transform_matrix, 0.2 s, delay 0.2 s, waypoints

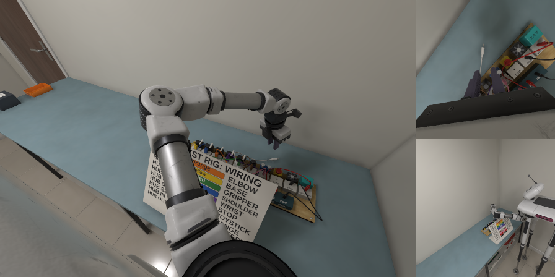R 780 -3 144, 17 -19 -97, -59 -81 5, 23. Base. Camera 243 36 644, 63 31 -71, 44 -90 0
matrix: 0.791 -0.587 0.171 0.780 -0.559 -0.808 -0.188 -0.003 0.249 0.053 -0.967 0.144; gripper: 0.023
base: 0.000 0.000 0.000

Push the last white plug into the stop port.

matrix: 0.635 -0.772 0.031 0.762 -0.713 -0.600 -0.363 -0.033 0.299 0.208 -0.931 0.111
